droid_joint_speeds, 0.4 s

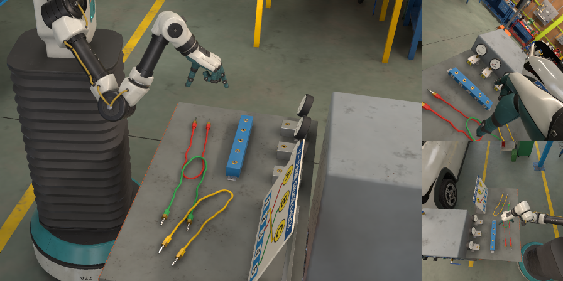R joints 35 31 124 34 -115 18, 475 -325 265, 0 0 -100, 100 0 0, 72, tips 15 -12 123, 16 105 124, 6 44 74, -10 40 66, -21 39 60. Torso joints 352. Base. Camera 468 -1872 1214, 1 80 -60, 100 1 3

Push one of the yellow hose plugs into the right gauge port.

[-0.29, 0.31, 0.04, 0.01, 0.35, -0.05, 0.42, 0.000, 0.029, 0.002, 0.000, -0.028, 0.002, 0.000, 0.000, 0.000, 0.000, 0.000, 0.000, 0.000, 0.000, 0.000, 0.000, -0.001, -0.001, 0.000]
